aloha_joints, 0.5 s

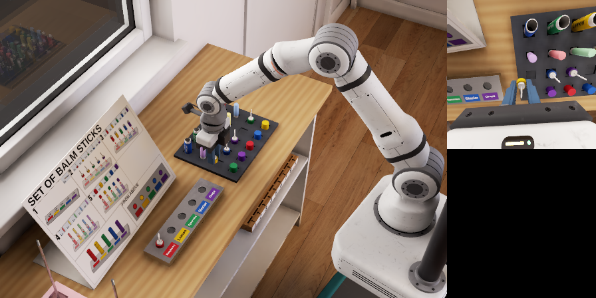R joints -18 34 100 0 46 9, 580 174 863, -1 0 -100, 16 -99 0, 20. Torso joints 437. Camera -201 1101 2148, 44 -54 -72, -78 -63 0
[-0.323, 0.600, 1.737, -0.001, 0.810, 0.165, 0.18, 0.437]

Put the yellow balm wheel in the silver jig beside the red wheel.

[-0.523, 0.615, 1.630, 0.003, 0.904, 0.362, 0.00, 0.437]
